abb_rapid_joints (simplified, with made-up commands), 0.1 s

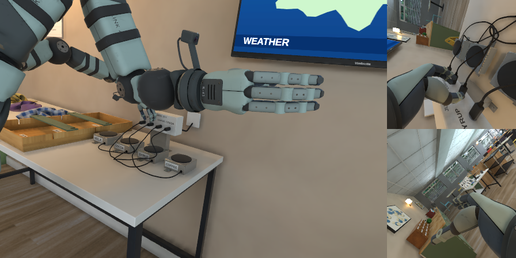R joints 152 -10 -9 138 79 15 170, 392 -474 1200, 77 -63 13, -63 -77 0, 81, tips 13 -10 103, 18 89 104, 3 90 105, -11 90 102. L joints 117 23 14 52 -26 -46 -84, 683 240 975, 39 6 -92, -16 99 -1, 32, tips 14 -17 105, 21 -63 105, 5 -62 105, -8 -34 52. Torso joints 686. Base. Camera 91 -586 1192, 72 65 -23, 69 -72 13
T_ROB_R: MoveAbsJ [152.3,-9.6,-8.9,137.7,79.5,14.6,170.4], v10, fine, tool0;
T_ROB_R: g_MoveTo 80.6;
T_ROB_R: Set_thumb [12.5,-10.3,103.3];
T_ROB_R: Set_index [17.8,89.0,104.3];
T_ROB_R: Set_middle [3.3,89.6,105.3];
T_ROB_R: Set_ring [-10.6,89.9,102.2];
T_ROB_L: MoveAbsJ [117.5,23.1,13.5,52.4,-26.1,-46.0,-84.4], v10, fine, tool0;
T_ROB_L: g_MoveTo 32.4;
T_ROB_L: Set_thumb [13.8,-17.4,104.8];
T_ROB_L: Set_index [21.1,-62.8,105.4];
T_ROB_L: Set_middle [5.0,-61.9,105.3];
T_ROB_L: Set_ring [-8.3,-33.9,52.1];
Set_torso [685.9];
Set_base [0.0,0.0,0.0];

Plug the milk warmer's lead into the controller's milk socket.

T_ROB_L: MoveAbsJ [127.5,23.2,8.9,64.7,-26.0,-42.5,-84.1], v500, fine, tool0;
T_ROB_L: g_MoveTo 33.4;
T_ROB_L: Set_thumb [13.4,-16.0,104.8];
T_ROB_L: Set_index [20.4,-62.2,105.4];
T_ROB_L: Set_middle [5.0,-62.6,105.3];
T_ROB_L: Set_ring [-8.3,-34.0,54.6];
Set_base [0.2,0.0,0.0];
